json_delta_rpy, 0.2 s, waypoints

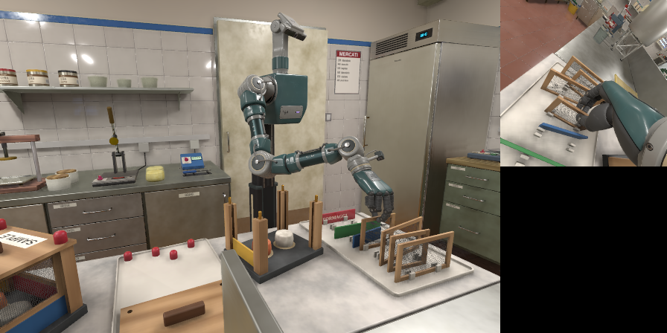R 619 -97 102, 6 -2 -100, 97 -23 6, 6, tips 15 37 125, 24 57 125, 6 57 125, -10 40 66, -21 39 60. Base. Camera 1026 -809 406, -82 53 -19, 55 84 -2

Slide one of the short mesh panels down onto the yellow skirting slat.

{"arm": {"position": {"x": 0.0, "y": 0.0, "z": 0.2}, "grip": 0.00, "thumb": {"thumb_x": 0.0, "thumb_y": 5.0, "thumb_z": 0.0}, "index": {"index_x": 0.0, "index_y": -5.0, "index_z": 0.0}, "middle": {"middle_x": 0.0, "middle_y": -5.0, "middle_z": 0.0}, "ring": {"ring_x": -0.1, "ring_y": 0.0, "ring_z": -0.3}, "little": {"little_x": -0.5, "little_y": -0.3, "little_z": 0.1}}}
